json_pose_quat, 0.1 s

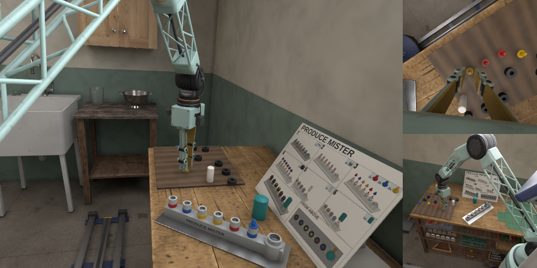R 800 325 914, 0 0 -100, 96 27 0, 28. Base. Camera 114 -346 1374, 71 62 -33, 67 -74 6
{"arm": {"position": [0.800, 0.325, 0.914], "rotation": [0.000, 0.603, 0.798, 0.000], "gripper": 0.028}, "base": [0.000, 0.000, 0.000]}

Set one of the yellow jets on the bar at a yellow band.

{"arm": {"position": [0.800, 0.325, 0.907], "rotation": [0.001, 0.603, 0.798, 0.001]}}
